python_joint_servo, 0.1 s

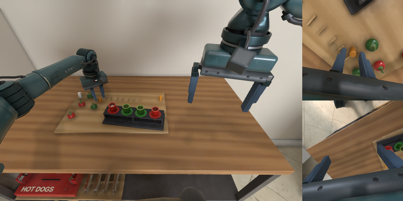R joints 114 27 -88 104 -66 97 -101, 387 -66 273, 0 0 -100, 0 100 0, 110. L joints 73 45 -69 55 -105 90 -121, 573 414 44, -1 0 -100, -78 63 0, 30. Torso joints 385. Base. Camera 111 21 482, 74 19 -65, 25 -97 0
right.servo_j([1.988, 0.477, -1.535, 1.815, -1.153, 1.696, -1.770])
right.gripper.move(0.110)
left.servo_j([1.273, 0.785, -1.210, 0.956, -1.824, 1.573, -2.113])
left.gripper.move(0.030)
torso.move(0.385)
base.move(0.000, 0.000, 0.000)

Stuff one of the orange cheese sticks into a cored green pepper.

left.gripper.move(0.014)
